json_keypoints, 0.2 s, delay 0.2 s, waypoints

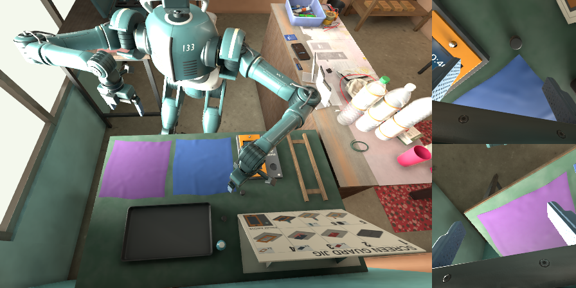R 323 -141 180, 0 0 -100, 0 100 0, 110. L 457 360 85, -2 1 -100, 82 -57 -2, 110. Base. Camera 727 297 798, -48 -9 -87, -24 97 4
{"right": {"points": [323.0, -140.5, 300.0, 323.1, -205.6, 180.1, 323.0, -75.6, 180.0]}, "left": {"points": [459.4, 358.8, 205.1, 510.6, 323.2, 83.7, 403.4, 396.7, 86.5]}, "base": [0.0, 0.0, 0.000]}

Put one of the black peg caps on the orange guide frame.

{"right": {"points": [323.0, -140.8, 299.4, 323.0, -205.8, 179.4, 323.1, -75.8, 179.4]}, "left": {"points": [557.0, 331.7, 215.1, 621.1, 326.8, 94.7, 491.7, 339.4, 95.5]}, "base": [-0.1, 0.4, 0.000]}
